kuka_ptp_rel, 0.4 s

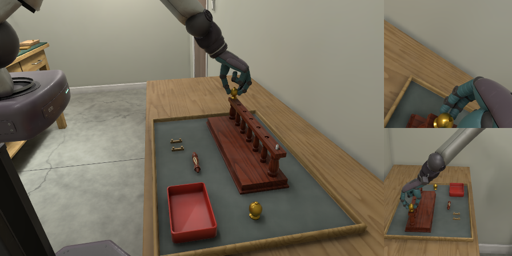R joints -25 44 -11 91 -35 14 60, 639 153 991, -1 1 -100, 99 -13 -1, 17, tips 15 33 123, 23 65 125, 5 65 124, -10 43 56, -22 42 51. Torso joints 781. Base. Camera 393 -568 1265, 13 87 -48, 99 -16 -2

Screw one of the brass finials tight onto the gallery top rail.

PTP_REL {A1 -7.64, A2 11.35, A3 -8.26, A4 -19.76, A5 14.26, A6 37.09, A7 31.66}
GRIP(2.8)
